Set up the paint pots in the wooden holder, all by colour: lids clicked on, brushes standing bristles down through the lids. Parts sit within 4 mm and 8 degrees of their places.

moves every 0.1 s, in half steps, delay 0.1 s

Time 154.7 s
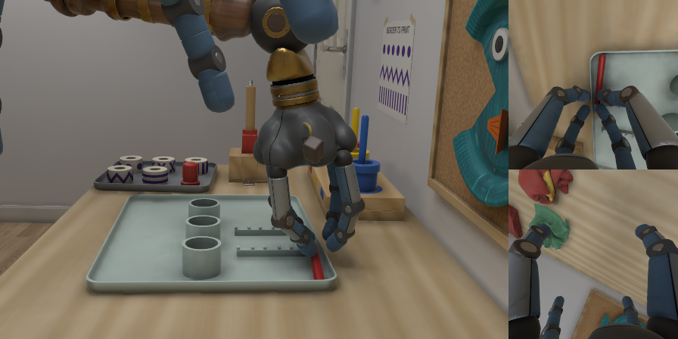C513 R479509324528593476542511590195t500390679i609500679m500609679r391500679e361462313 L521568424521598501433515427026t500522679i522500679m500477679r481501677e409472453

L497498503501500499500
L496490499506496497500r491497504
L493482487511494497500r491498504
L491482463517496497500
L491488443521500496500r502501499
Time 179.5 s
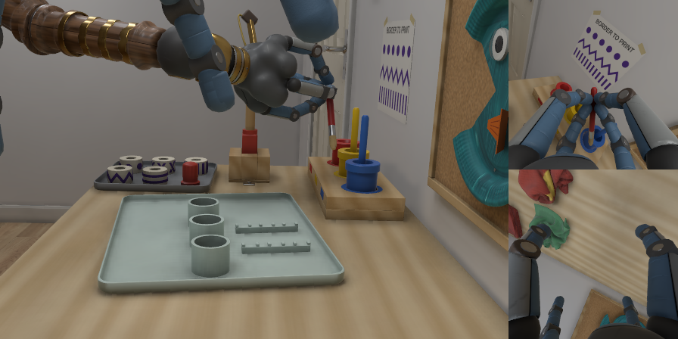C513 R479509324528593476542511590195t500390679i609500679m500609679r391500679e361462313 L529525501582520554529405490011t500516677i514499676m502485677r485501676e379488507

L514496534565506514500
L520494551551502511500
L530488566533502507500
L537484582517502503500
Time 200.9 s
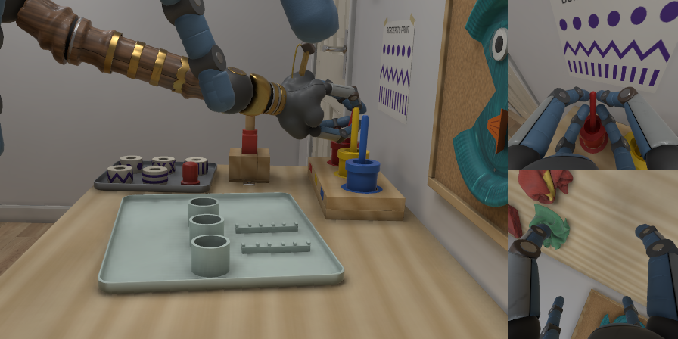C513 R479509324528593476542511590195t500390679i609500679m500609679r391500679e361462313 L548541531586520546547436439023t500521679i521500680m500478679r479500680e392487489

Lt500493496i490501494m499510494r511500494
Li492502496m498508496r509498496
L497496503
L496492501500500497500i494503497
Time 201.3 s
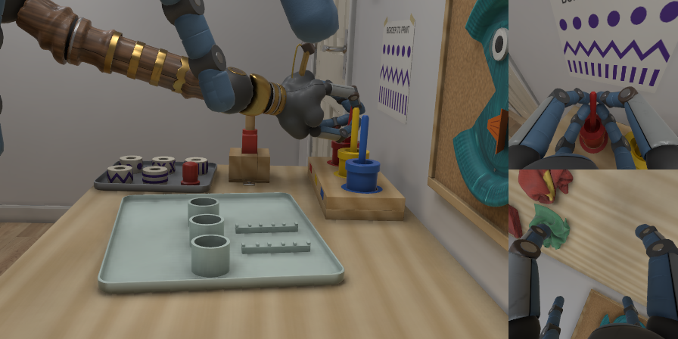C513 R479509324528593476542511590195t500390679i609500679m500609679r391500679e361462313 L548541531586520546547436439017t500519677i517499677m502482676r483502677e392487489

L490494501500498492500m497507497r508496496
L484496502500498486500i494504497
L483498503498498482500
L483498503498498482500
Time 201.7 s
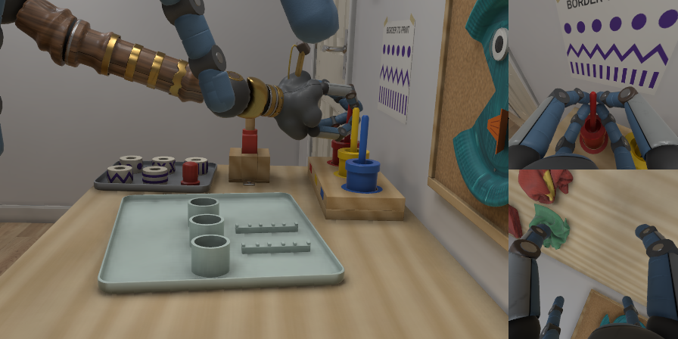C513 R479509324528593476542511590195t500390679i609500679m500609679r391500679e361462313 L547540531587514547544433440017t500518677i517499677m501482677r483502677e390487491

L489502500500498489500
L494504500
L497504500i494505497m496507496r508495495
L499504501
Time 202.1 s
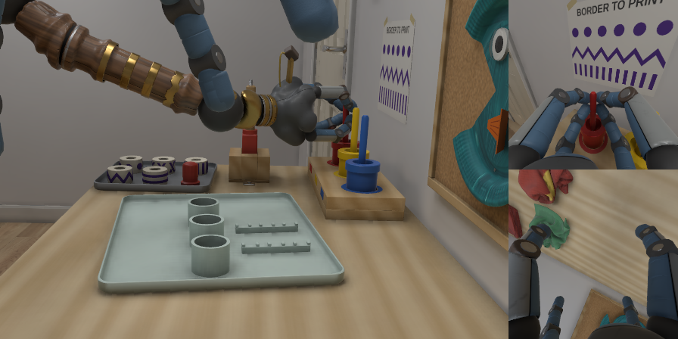C513 R479509324528593476542511590195t500390679i609500679m500609679r391500679e361462313 L545540531587507548539429441017t500518677i517499677m502482677r483502677e391487492

hold
hold
Li494505497r508494496
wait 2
L499496501i494506497m495507496
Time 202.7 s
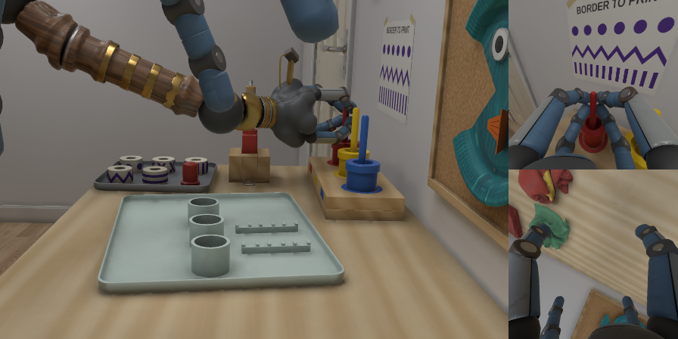C513 R479509324528593476542511590195t500390679i609500679m500609679r391500679e361462313 L545541531587507548539429441017t500518677i517499677m502482677r483501677e392487492

L500494503499500501500
L500496503
L500498503499500501500
L500502503
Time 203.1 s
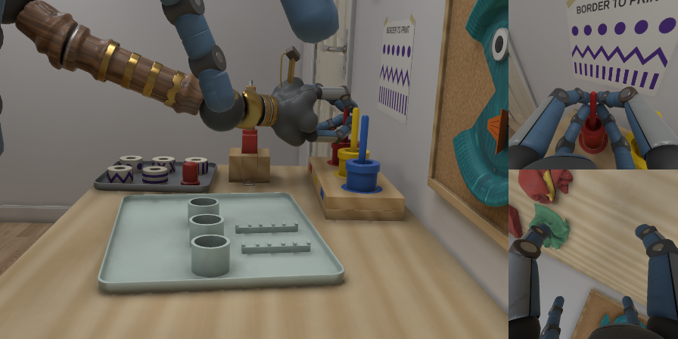C513 R479509324528593476542511590195t500390679i609500679m500609679r391500679e361462313 L545541531587508548539429441017t500518677i517499677m501482677r483501677e391487492

L499504501m494507497r508493496
hold
hold
hold
Lt500497499i497503499m497504498r504496498
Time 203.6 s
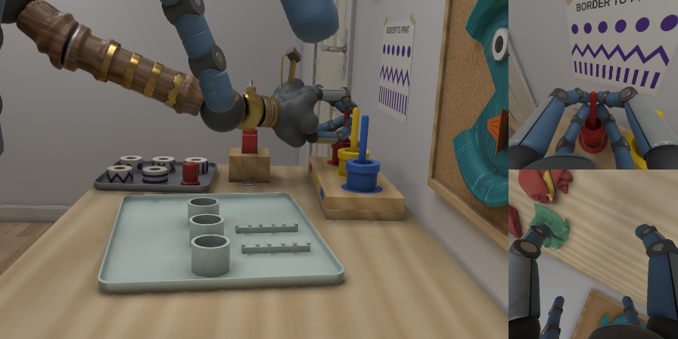C513 R479509324528593476542511590195t500390679i609500679m500609679r391500679e361462313 L546542531587509548540429441017t500519677i518499677m501482677r483501677e392487491

Lt500499500i499500500m500501500r501500500
Lt500501500i501500500m500499500r499500500
Li501500500m499498500r498499500
Lt500501499i501501499
hold
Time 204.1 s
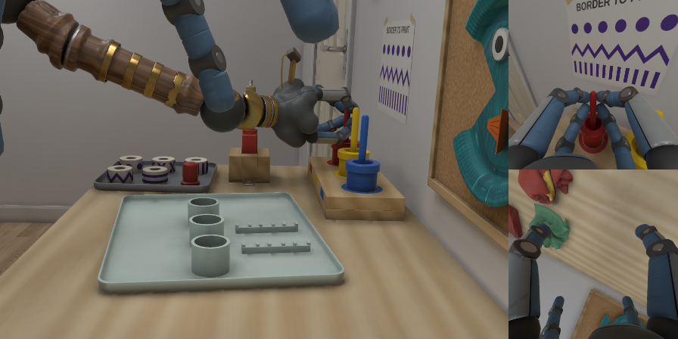C513 R479509324528593476542511590195t500390679i609500679m500609679r391500679e361462313 L546542531587509548540429441020t500520678i519499677m502481677r481502677e392487491

L499498501t500505500i505501500m499495500r495499500
Lt500510501i511501501m499490501r489499501
hold
Lt500504501i506500501m499495501
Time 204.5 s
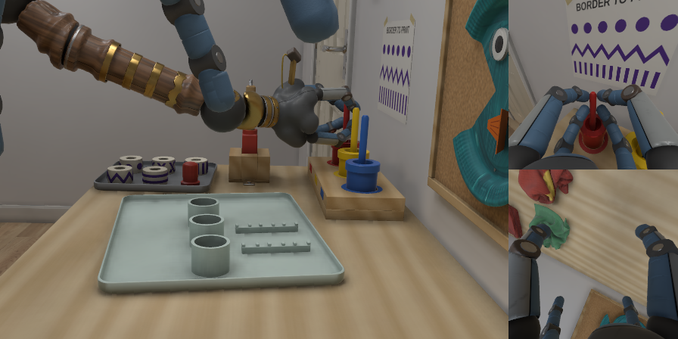C513 R479509324528593476542511590195t500390679i609500679m500609679r391500679e361462313 L546542531587509548540429441031t500526677i524500677m501475677r476501677e392487491

Lt500501501i502500501m499498501
hold
L487498496
L472496486
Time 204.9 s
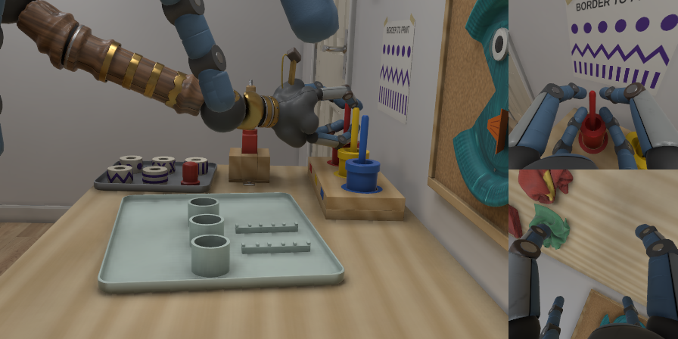C513 R479509324528593476542511590195t500390679i609500679m500609679r391500679e361462313 L546542531587509548540429441041t500530679i530500678m500470679r470501678e392487491

L457492481
L446490475
L443486472
L450480471
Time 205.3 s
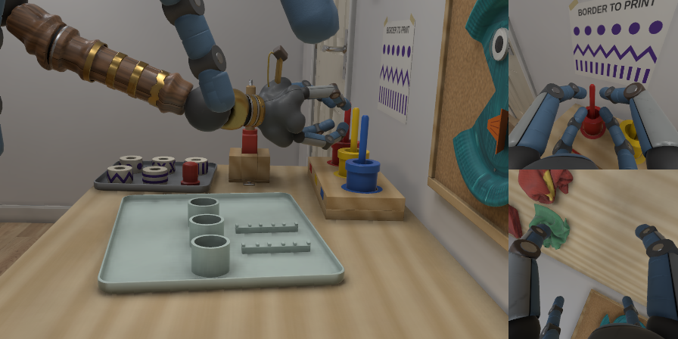C513 R479509324528593476542511590195t500390679i609500679m500609679r391500679e361462313 L538541526587509548540429441041t500530679i530500678m500470679r470501678e383488503

L459468471
L467454471
L477450475
L486450480
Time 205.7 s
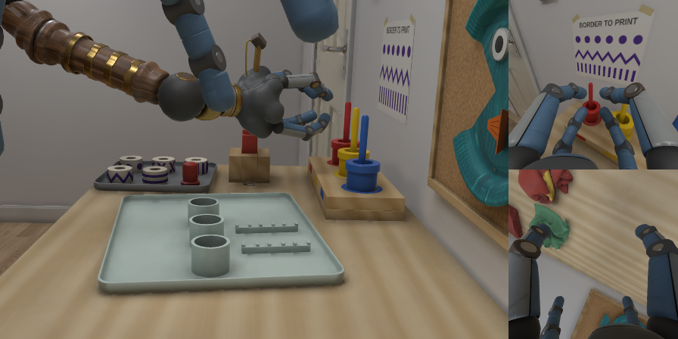C513 R479509324528593476542511590195t500390679i609500679m500609679r391500679e361462313 L528534519587509548540429441041t500530679i530500678m500470679r470500678e376487517

L493462490
L496482499
L499494501
hold
